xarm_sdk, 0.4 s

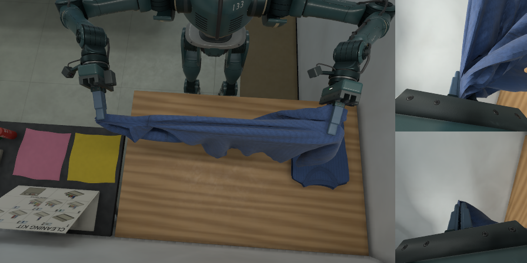R 572 -300 1423, 96 20 -19, -19 -4 -98, 3. L 573 297 1417, 96 -20 -20, -19 4 -98, 6. Base. Camera 731 -31 2018, -22 -2 -98, -7 100 -1
right.set_servo_cartesian([572.2, -300.4, 1423.4, -101.0, 0.1, -78.4])
right.set_gripper_position(20)
left.set_servo_cartesian([572.6, 297.3, 1416.9, -101.3, 0.0, -101.5])
left.set_gripper_position(47)
base.move(0.0, 0.0, 0.0)

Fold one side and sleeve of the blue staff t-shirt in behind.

right.set_servo_cartesian([576.9, -309.2, 1432.4, -99.9, 0.1, -80.1])
right.set_gripper_position(0)
left.set_servo_cartesian([577.2, 304.8, 1425.6, -99.9, -0.1, -100.3])
left.set_gripper_position(42)
